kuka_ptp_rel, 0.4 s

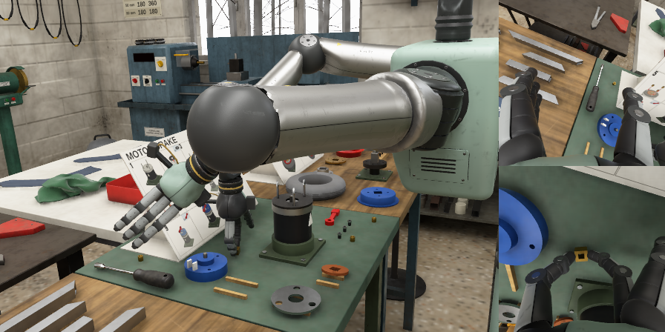R joints 104 -9 -126 79 -55 20 -107, 518 73 21, 0 -1 -100, 30 -95 1, 17, tips 0 -19 145, 23 102 129, 0 16 147, -23 103 129. L joints 106 71 -105 136 -70 -47 -102, 553 338 204, 77 16 -62, 29 -95 12, 126, tips 0 76 145, 23 -74 147, 0 -74 147, -23 -74 147. Torso joints 716. Base. Camera -50 987 543, 47 -84 -28, -88 -48 -5

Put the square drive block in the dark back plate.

R: PTP_REL {A1 0.60, A2 0.17, A3 0.37, A4 0.42, A5 -0.30, A6 0.29, A7 0.14}
R: GRIP(0.5)
R: SET_thumb({thumb_x 0.0, thumb_y 5.0, thumb_z -2.5})
R: SET_index({index_x 0.0, index_y -7.6, index_z 5.7})
R: SET_middle({middle_x 0.0, middle_y -9.1, middle_z -5.3})
R: SET_ring({ring_x 0.0, ring_y -5.9, ring_z 4.9})
